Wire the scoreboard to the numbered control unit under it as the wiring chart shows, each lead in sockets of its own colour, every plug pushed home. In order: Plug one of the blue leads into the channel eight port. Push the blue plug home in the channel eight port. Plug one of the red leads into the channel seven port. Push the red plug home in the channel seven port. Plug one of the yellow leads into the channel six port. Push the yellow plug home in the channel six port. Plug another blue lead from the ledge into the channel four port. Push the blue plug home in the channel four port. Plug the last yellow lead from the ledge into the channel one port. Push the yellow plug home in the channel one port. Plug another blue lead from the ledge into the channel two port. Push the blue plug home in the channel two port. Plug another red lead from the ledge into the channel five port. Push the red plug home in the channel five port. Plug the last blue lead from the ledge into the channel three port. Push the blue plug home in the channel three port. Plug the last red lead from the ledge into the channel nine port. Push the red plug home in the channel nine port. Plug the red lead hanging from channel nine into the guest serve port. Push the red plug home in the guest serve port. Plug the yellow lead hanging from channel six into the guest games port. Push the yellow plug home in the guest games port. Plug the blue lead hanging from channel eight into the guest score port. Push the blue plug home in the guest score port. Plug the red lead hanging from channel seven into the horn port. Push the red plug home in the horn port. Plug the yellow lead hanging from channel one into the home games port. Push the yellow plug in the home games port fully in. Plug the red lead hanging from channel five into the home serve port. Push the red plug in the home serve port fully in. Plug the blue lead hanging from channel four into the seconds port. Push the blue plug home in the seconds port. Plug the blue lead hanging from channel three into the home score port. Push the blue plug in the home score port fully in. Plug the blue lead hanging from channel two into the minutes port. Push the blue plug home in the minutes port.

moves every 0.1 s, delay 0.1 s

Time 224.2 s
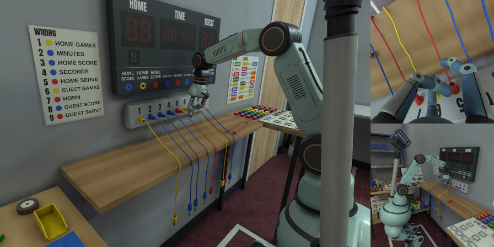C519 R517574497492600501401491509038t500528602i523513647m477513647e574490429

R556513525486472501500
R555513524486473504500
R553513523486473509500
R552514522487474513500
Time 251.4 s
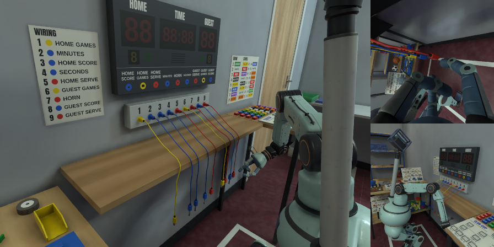C519 R586658509417551477549586513038t500528602i523514647m477513647e619552484

R481507501500486501500
R483504497500492501500
R486501495
R490500495
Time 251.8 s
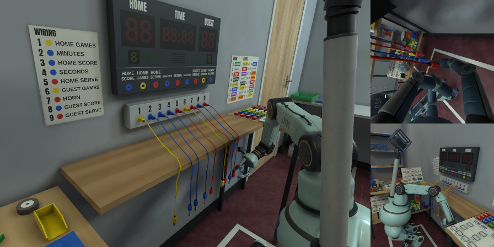C519 R579661509423550460544587523038t500528602i523514647m477513647e612559486

R494500496
R497500498
hold
hold
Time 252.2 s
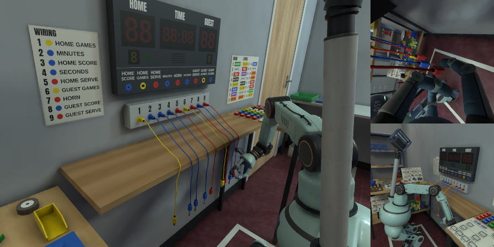C519 R575661508423550460544587523038t500528602i523514647m477513647e610558486

hold
Ri494496501m506496501
Ri490494499m509495499
Ri490494498m510494498
Ri488493496m511494496
